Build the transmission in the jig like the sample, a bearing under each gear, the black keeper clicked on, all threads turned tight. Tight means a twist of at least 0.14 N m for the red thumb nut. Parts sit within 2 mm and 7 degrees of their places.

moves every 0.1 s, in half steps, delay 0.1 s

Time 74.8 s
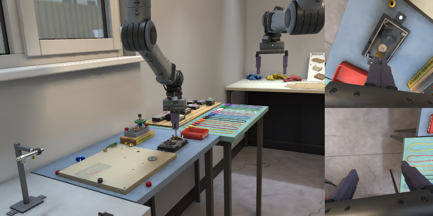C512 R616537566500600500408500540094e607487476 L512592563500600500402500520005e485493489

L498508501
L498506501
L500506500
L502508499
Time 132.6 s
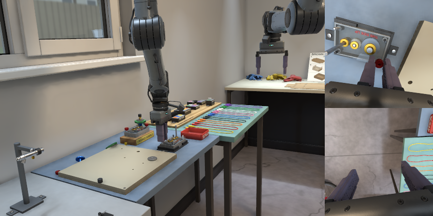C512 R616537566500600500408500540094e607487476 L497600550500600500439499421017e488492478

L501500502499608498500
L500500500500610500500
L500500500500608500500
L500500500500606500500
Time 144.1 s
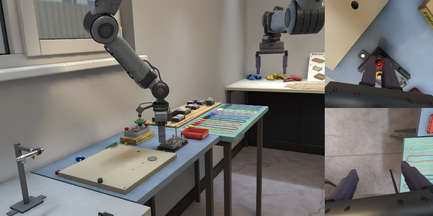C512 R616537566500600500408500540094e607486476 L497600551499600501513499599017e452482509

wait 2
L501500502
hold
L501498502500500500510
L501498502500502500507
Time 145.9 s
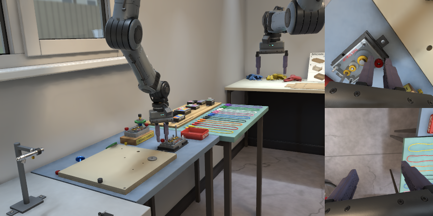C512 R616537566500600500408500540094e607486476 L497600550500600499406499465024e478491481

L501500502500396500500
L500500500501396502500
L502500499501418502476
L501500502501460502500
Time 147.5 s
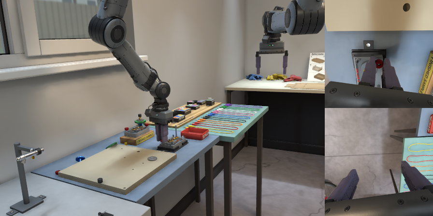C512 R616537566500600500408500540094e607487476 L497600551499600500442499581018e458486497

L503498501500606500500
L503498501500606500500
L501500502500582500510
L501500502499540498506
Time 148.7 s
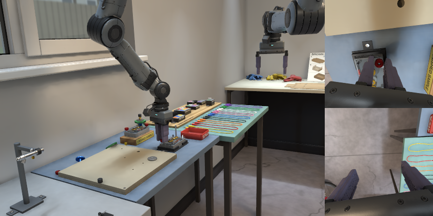C512 R616537566500600500408500540094e607487476 L497600551500600500422500563024e461487494

L500500500501410502500
L500500500500412500500
L500500500500412500500
L500500500500412500500
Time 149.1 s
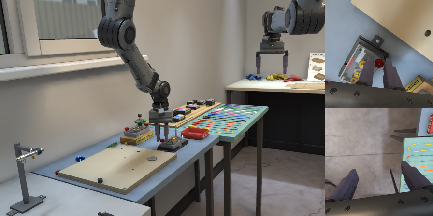C512 R616537566500600500408500540094e607487476 L497600551500600499400500498024e471490485

L500500500500430500476
L500500500501466502500
L501500502501514502500
L499500503500564500500
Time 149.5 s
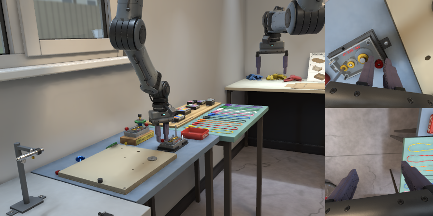C512 R616537566500600500408500540094e607487476 L497600550499600499404499472018e476491482

L499500503500592500500
L501500502500600500500
L503500501500602500500
L503500501499600498500
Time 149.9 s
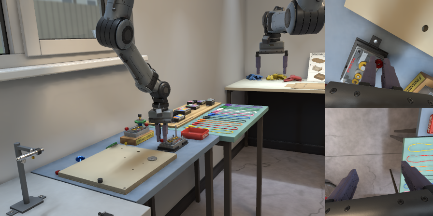C512 R616537566500600500408500540094e607487476 L497600551499600500410499543018e464489490

L502500499499578498500
L501500497500538500500
hold
hold
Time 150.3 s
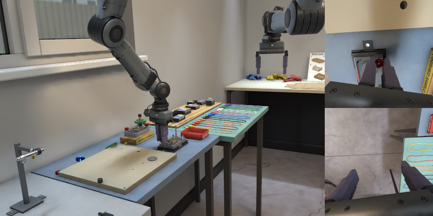C512 R616537566500600500408500540094e607487476 L497600550499600500431499572017e459487495

hold
L501500502500534500500
L501500502500562500500
L498500501500544500500
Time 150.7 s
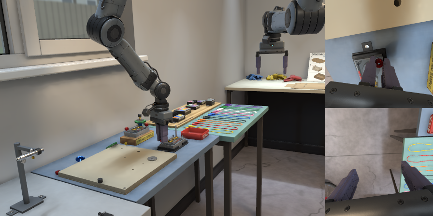C512 R616537566500600500408500540094e607487476 L497600551500600500449499586017e457486499

L499500498500518500500
hold
hold
L499500498500500500510
L499500498500500500507
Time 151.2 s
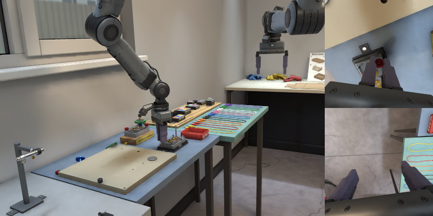C512 R616537566500600500408500540094e607487476 L497600551500600501455499589017e456485500

hold
hold
hold
hold
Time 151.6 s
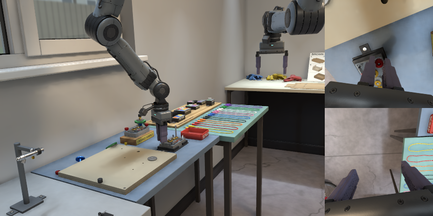C512 R616537566500600500408500540094e607487476 L497600550500600500455499589024e456485500

L497490499
L494474496
L474468488500496500500
L449474475500488500500
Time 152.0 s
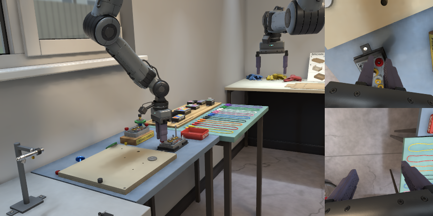C512 R616537566500600500408500540094e607487476 L496597550500600501455499589024e452483497

L436484468498478501505
L438494467498470501500
L444500471500466500500
L444504471500464500500
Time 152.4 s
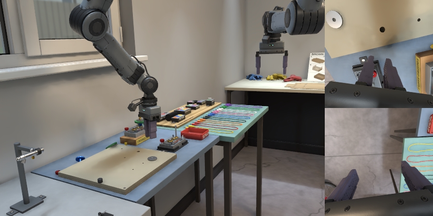C512 R616537566500600500408500540094e607487476 L483594543499600500439500579024e445479488

L443504472500464500500
L444504471500464500500
L444504471500464500500
L444504471500464500500
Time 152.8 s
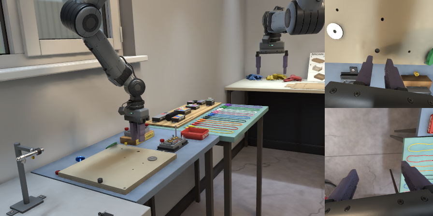C512 R616537566500600500408500540094e607487476 L470594536500600500420500559029e443477480

L444504471501464502500
L444504471501466502500
L444504471500466500500
L445504473500464500500
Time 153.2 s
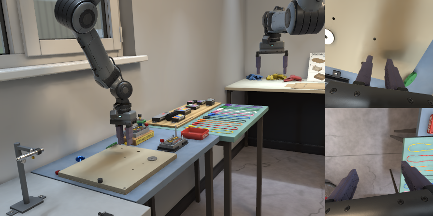C512 R616537566500600500408500540094e607487476 L458595530499600500406499535029e442474472

L444504471500464500500
L444502471500464500500
L444502471500464500500
L445504473500466500500
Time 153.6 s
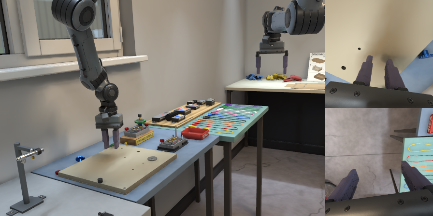C512 R616537566500600500408500540094e607487476 L445596523500600500400500508029e443473467

L444504471500466500500
L443504472500464500500
L444504471500464500500
L447504472500464500500
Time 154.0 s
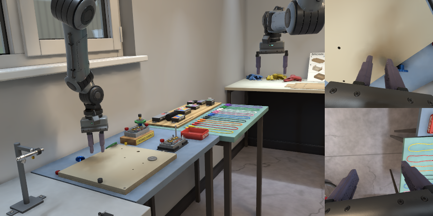C512 R616537566500600500408500540094e607487476 L433597517500600499402500480029e444473464

L445502473501464502500
L443502473501466502500
L444504471500466500500
L444504471500464500500
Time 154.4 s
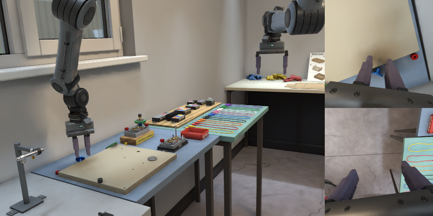C512 R616537566500600500408500540094e607487476 L420598510500600500411500454029e444473464

L442504470500466500500
L436506466498470501500
L439510469498478501500
L455512479500488500500
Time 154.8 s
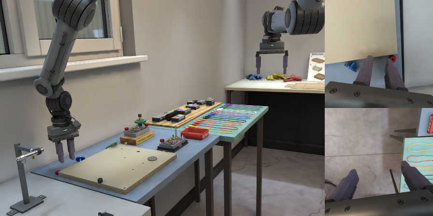C512 R616537566500600500408500540094e607487476 L407599503500600499425499434029e442473469

L474510488
hold
hold
hold
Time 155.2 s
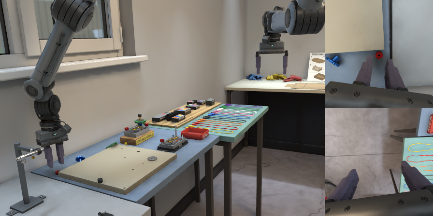C512 R616537566500600500408500540094e607487476 L402601501500600499427500431029e441474472

hold
L500520500
L502538499
L502532504
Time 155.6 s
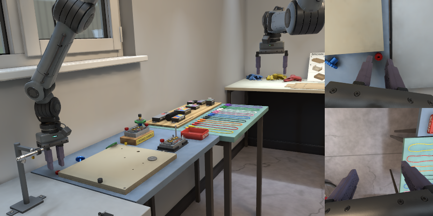C512 R616537566500600500408500540094e607487476 L402605500500600499427500431029e442476478

L500520500
L497512499
L500506500
hold
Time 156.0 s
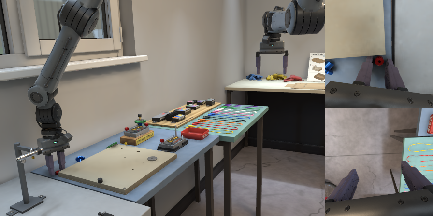C512 R616537566500600500408500540094e607487476 L402608501500600499427500431029e442477484

hold
L502502499500500500471
hold
L500500500
hold
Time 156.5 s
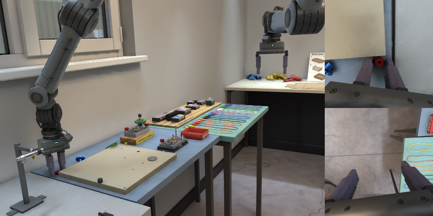C512 R616537566500600500408500540094e607487476 L402608500500600499427500432018e442477484

hold
hold
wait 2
L504482503
L510462507
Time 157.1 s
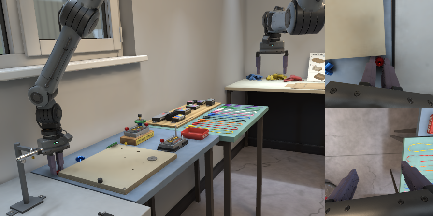C512 R616537566500600500408500540094e607487476 L403606501500600499427500432017e442476480

L527450510500504500500
L547450525500512500500
L565460536500520500500
L579470541502528499500
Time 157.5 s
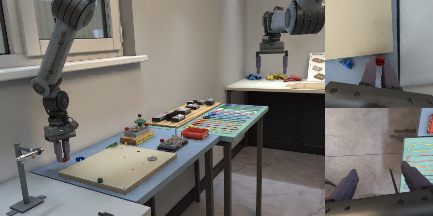C512 R616537566500600500408500540094e607487476 L412596506499600499421499438017e444472464

L582478543502534499500
L581484542499536498500
L580484544499536498500
L579484542500536500500
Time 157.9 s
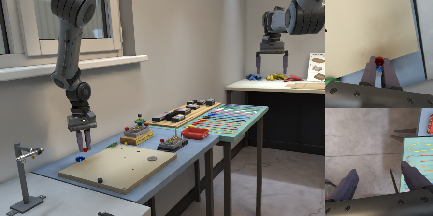C512 R616537566500600500408500540094e607487476 L430592516500600499408499461017e445471460

L579486541500536500500
L578486543500536500500
L578484543500536500500
L579484542499536498500
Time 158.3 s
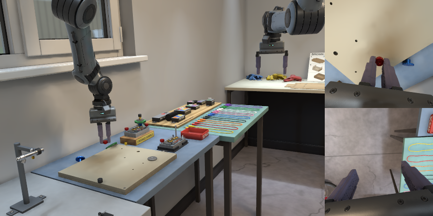C512 R616537566500600500408500540094e607487476 L448588525499600500401499489017e445473462

L579484542499536498500
L579484542500536500500
L579484542500534500500
L579484542499534498500
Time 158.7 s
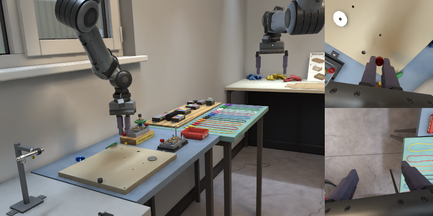C512 R616537566500600500408500540094e607487476 L465584535499600499401499516017e446476469

L578484543499536498500
L579484542502536499500
L579484542502536499500
L579486541500536500500
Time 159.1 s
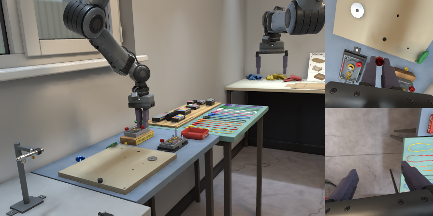C512 R616537566500600500408500540094e607487476 L483581544500600500410500543017e448480479

L579484542500536500500
L579484542500534500500
L579484542500534500500
L579486542499536498500
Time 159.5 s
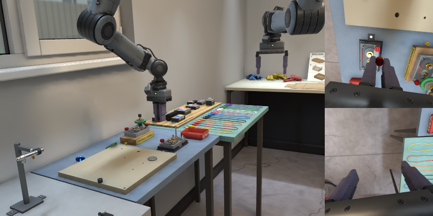C512 R616537566500600500408500540094e607487476 L501577554499600501425499566017e455485492

L579490541497536499500
L576498540500534500500
L564514534500530500500
L548534526500524500500
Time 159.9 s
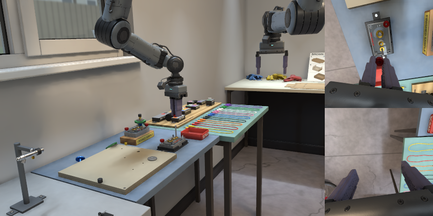C512 R616537566500600500408500540094e607487476 L517578563499600500445500583017e465488505

L529554515500518500500
L511568506500514500500
L500560500502508499500
L497542499
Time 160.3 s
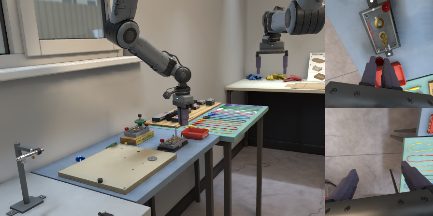C512 R616537566500600500408500540094e607487476 L521591565499600500454500589017e469488514

L500520500
L502506499
L500500500
hold
L500500500
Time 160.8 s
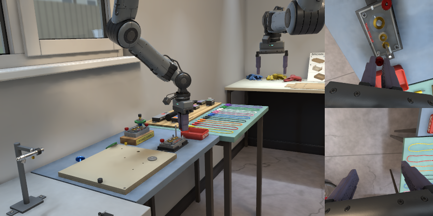C512 R616537566500600500408500540094e607487476 L521593565500600500454499589017e470488514

L499510498
L500520496
L501518497
L500512500
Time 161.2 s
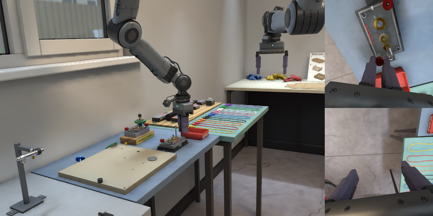C512 R616537566500600500408500540094e607487476 L521597564500600500454499589017e471488515

L498510501
L500512500
L502510499
L499506498
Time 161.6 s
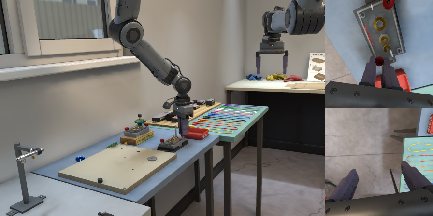C512 R616537566500600500408500540094e607487476 L521598564499600500454500589017e472488516

L499508498
hold
hold
L500494500
L503474501
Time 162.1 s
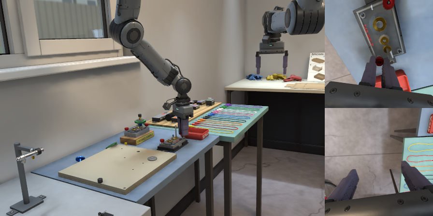C512 R616537566500600500408500540094e607487476 L521599564499600500454499589017e472488516

L500470500
L503474501
L501484502
L500494500
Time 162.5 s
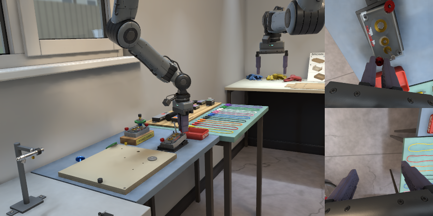C512 R616537566500600500408500540094e607487476 L521594564500600501454499589017e470488514

hold
hold
L495504498
L494506496
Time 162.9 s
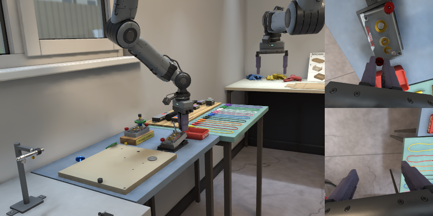C512 R616537566500600500408500540094e607487476 L521593564500600501454499589016e470488514

L494508496
L496508497
L497508499
L499506498
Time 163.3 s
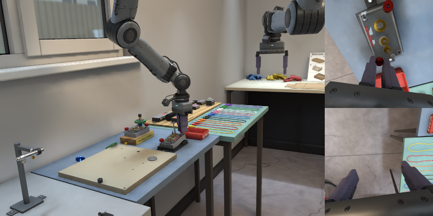C512 R616537566500600500408500540094e607487476 L520595564499600500454499589017e470488514

hold
hold
hold
L500504500
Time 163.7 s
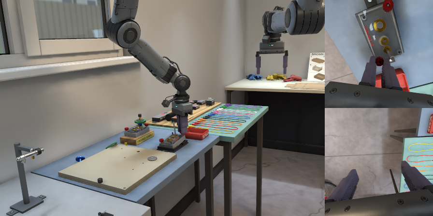C512 R616537566500600500408500540094e607487476 L520596563499600500454499589016e470488514

L500506500
L500506500
L500506500
L500508500
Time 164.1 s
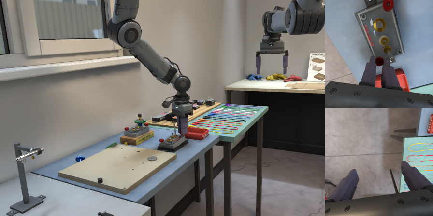C512 R616537566500600500408500540094e607487476 L520597564499600500454499589016e471488515

L500508500
L500506500
L502506499
L502506499
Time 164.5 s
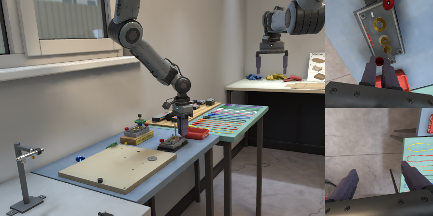C512 R616537566500600500408500540094e607487476 L520599564499600500454499589016e472488515

L502506499
L500504500
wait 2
L500500500500500500510
L500500500500500500507
hold
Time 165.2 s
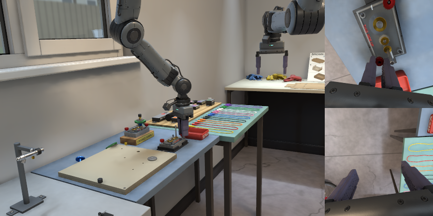C512 R616537566500600500408500540094e607487476 L520599564499600500454500589016e473488516

hold
hold
hold
L497500499
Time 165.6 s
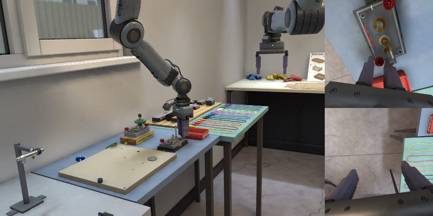C512 R616537566500600500408500540094e607487476 L520599564499600500454500589023e473488516

L494500496
L494500496500500500476
hold
hold
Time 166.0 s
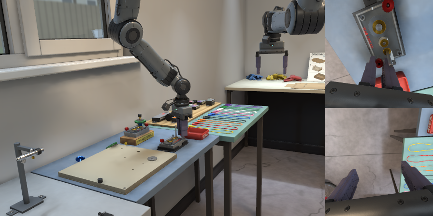C512 R616537566500600500408500540094e607487476 L520599564499600500454500589017e472488515

hold
L500500500500520500500
L500500500500554500500
L500498500500576500500
L500498500500582500500
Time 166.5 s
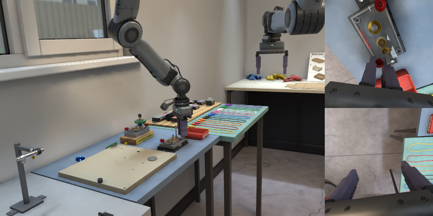C512 R616537566500600500408500540094e607487476 L520599563500600500480500598016e470486520

L498500501500584500500
L498500501500584500500
L500498500500582500500
L500498500500582500500
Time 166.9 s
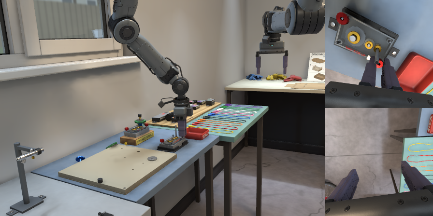C512 R616537566500600500408500540094e607487476 L519599563500600500543500590016e469482529

L501500502500564500510
L499500503500532500507
L500498500500486500500
L502498499500434500500
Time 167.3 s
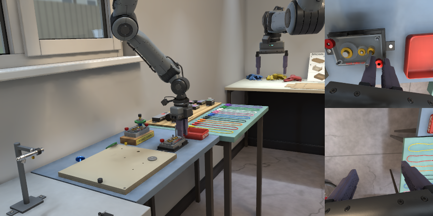C512 R616537566500600500408500540094e607487476 L519599564500600500572500569016e469481532

L502500499500402500500
L499502498500394500500
L499500498500394500500
L500500500500394500500
